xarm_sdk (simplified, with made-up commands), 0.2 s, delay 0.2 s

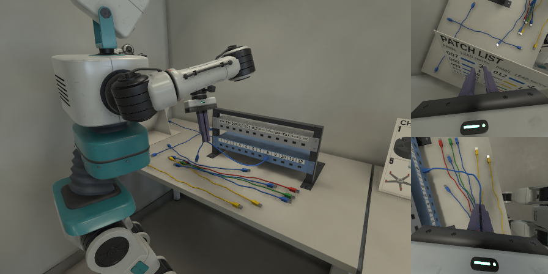R 402 -58 173, -4 -30 -95, -99 13 0, 4. L 414 525 269, 24 -24 -94, -70 -71 0, 23. Base. Camera -152 -754 530, 58 73 -36, 78 -62 0
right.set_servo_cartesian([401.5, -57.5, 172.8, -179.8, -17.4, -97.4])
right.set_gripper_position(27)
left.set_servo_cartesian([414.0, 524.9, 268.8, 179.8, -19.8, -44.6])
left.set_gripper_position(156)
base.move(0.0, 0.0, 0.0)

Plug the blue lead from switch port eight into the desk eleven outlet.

right.set_servo_cartesian([417.9, -17.8, 106.6, -180.0, -5.7, -101.2])
right.set_gripper_position(1)
left.set_servo_cartesian([413.9, 524.9, 268.8, 179.8, -19.8, -44.6])
